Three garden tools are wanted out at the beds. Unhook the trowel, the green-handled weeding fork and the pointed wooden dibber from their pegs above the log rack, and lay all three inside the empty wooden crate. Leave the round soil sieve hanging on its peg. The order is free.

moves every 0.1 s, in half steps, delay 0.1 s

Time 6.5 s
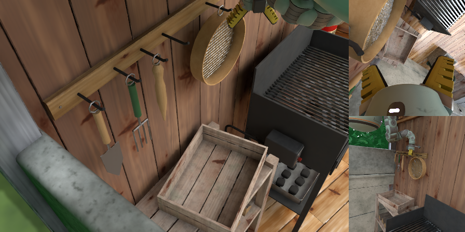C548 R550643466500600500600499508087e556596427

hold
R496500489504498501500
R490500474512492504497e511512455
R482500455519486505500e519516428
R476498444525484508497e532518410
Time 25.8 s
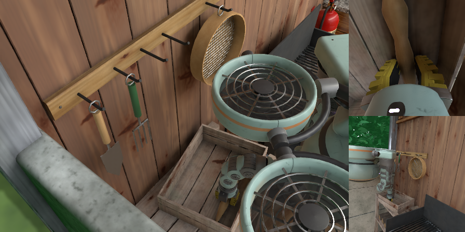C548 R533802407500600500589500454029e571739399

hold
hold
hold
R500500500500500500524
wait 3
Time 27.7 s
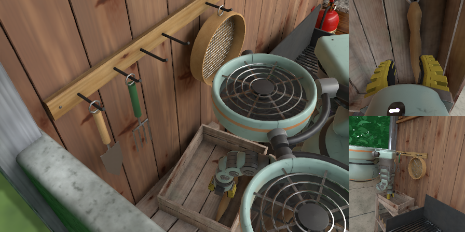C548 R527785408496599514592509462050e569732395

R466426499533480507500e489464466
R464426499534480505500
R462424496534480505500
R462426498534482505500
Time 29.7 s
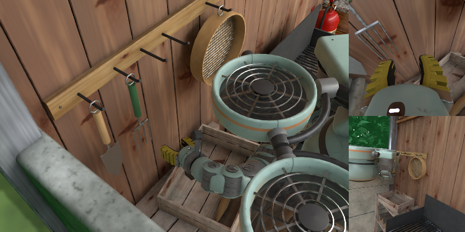C548 R487700397443529577582517555050e550700377

R470396481532480505500
R474396482530482504500
R478400485528482504500
R484410487523484505500e492470503
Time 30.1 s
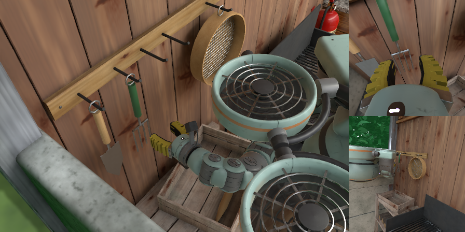C548 R481679393432510572573507568050e547690378

R488430488520488503500e497482495
R495458491512492502500e497492495
hold
R500498498
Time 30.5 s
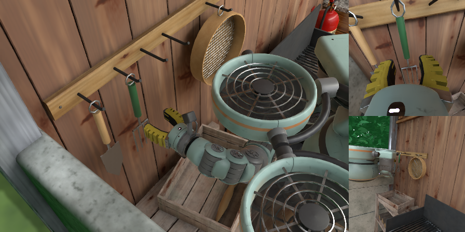C548 R479666391426500568568500574050e546685378

hold
R498500500500500500497
R486498510
R472494522500498500494
R458492536
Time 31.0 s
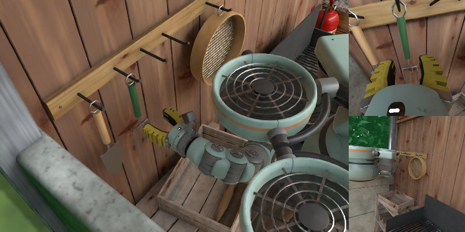C548 R478666392426500567567500574049e545685379

R451494543500500500496
R449496545
R453500542500498500497
R464500535
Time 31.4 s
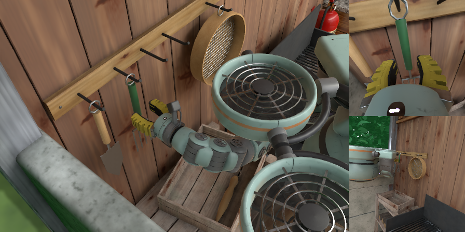C548 R469665400426500567567500574043e538682384

R474500526
R484500514
hold
hold
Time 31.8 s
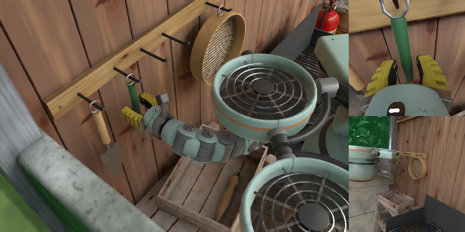C548 R463664405426500567567500574041e534681388

R500500500500500500460
hold
hold
hold
hold
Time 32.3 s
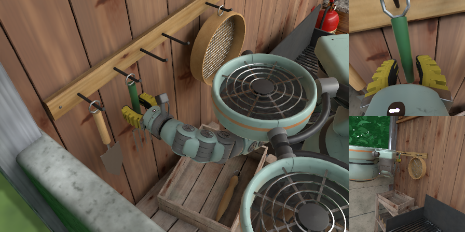C548 R463665405425500566566500575036e534681388

hold
hold
hold
hold
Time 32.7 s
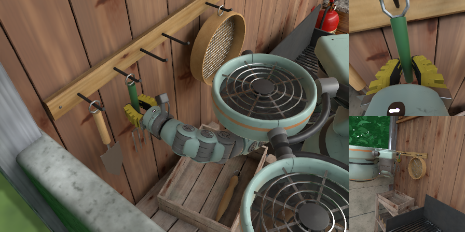C548 R463665405425500567567500575020e534681388

hold
hold
R502494498
R507490495
